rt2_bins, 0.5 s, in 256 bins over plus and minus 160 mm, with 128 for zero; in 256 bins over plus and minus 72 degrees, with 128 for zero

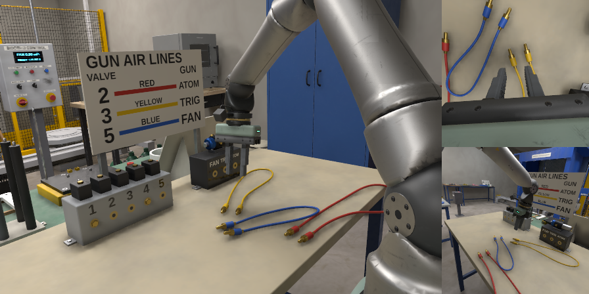R 526 -219 114, -5 18 -98, 97 23 -1, 30. Camera -15 423 411, 65 -71 -26, -74 -67 -4

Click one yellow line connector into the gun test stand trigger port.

0 151 133 91 130 129 146 186
